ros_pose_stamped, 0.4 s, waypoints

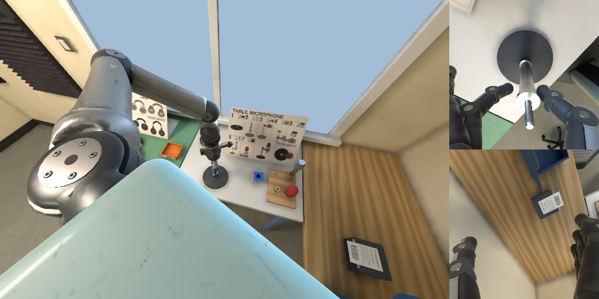R 408 -535 473, 0 0 -100, 0 100 0, 126, tips 0 -75 145, 23 74 147, 0 74 147, -23 74 147. L 372 321 157, -1 -1 -100, -58 -81 1, 30, tips 0 26 145, 23 -90 139, 0 -22 146, -23 -92 138. Base. Head 38 55. Camera 111 44 814, 45 36 -82, 62 -78 0
right_pose: {position: {x: 0.4077, y: -0.5349, z: 0.4733}, orientation: {x: 0.000, y: -1.000, z: -0.001, w: 0.001}}
right_gripper: {position: 0.1261}
right_thumb: {thumb_x: 0.0000, thumb_y: -0.0753, thumb_z: 0.1451}
right_index: {index_x: 0.0230, index_y: 0.0736, index_z: 0.1467}
right_middle: {middle_x: 0.0000, middle_y: 0.0736, middle_z: 0.1467}
right_ring: {ring_x: -0.0230, ring_y: 0.0736, ring_z: 0.1467}
left_pose: {position: {x: 0.3719, y: 0.3209, z: 0.1572}, orientation: {x: 0.952, y: -0.307, z: -0.003, w: 0.005}}
left_gripper: {position: 0.0305}
left_thumb: {thumb_x: 0.0000, thumb_y: 0.0260, thumb_z: 0.1447}
left_index: {index_x: 0.0230, index_y: -0.0899, index_z: 0.1386}
left_middle: {middle_x: 0.0000, middle_y: -0.0222, middle_z: 0.1461}
left_ring: {ring_x: -0.0230, ring_y: -0.0924, ring_z: 0.1375}
base: {forward: 0.0000, left: 0.0000, turn_left: 0.000}
head: {pan: 0.668, tilt: 0.959}

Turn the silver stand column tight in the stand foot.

right_pose: {position: {x: 0.4077, y: -0.5349, z: 0.4734}, orientation: {x: 0.000, y: -1.000, z: 0.000, w: 0.000}}
left_pose: {position: {x: 0.3689, y: 0.3204, z: 0.1553}, orientation: {x: 0.987, y: -0.158, z: -0.006, w: 0.005}}
left_gripper: {position: 0.0304}
left_thumb: {thumb_x: 0.0000, thumb_y: 0.0250, thumb_z: 0.1447}
left_index: {index_x: 0.0230, index_y: -0.1022, index_z: 0.1294}
left_middle: {middle_x: 0.0000, middle_y: -0.0224, middle_z: 0.1461}
left_ring: {ring_x: -0.0230, ring_y: -0.1025, ring_z: 0.1295}
base: {forward: -0.0001, left: -0.0003, turn_left: -0.001}
head: {pan: 0.666, tilt: 0.959}
